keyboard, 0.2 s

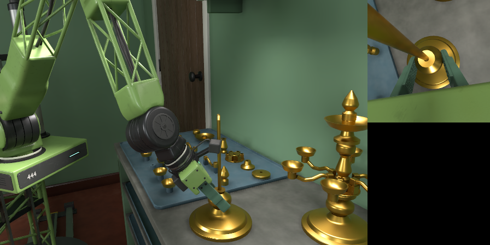R 73 355 602, 61 78 12, 20 -1 -98, 51. Base. Camera 1170, -1 25 97, 100 5 0

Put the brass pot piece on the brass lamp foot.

> a6 w2 x9
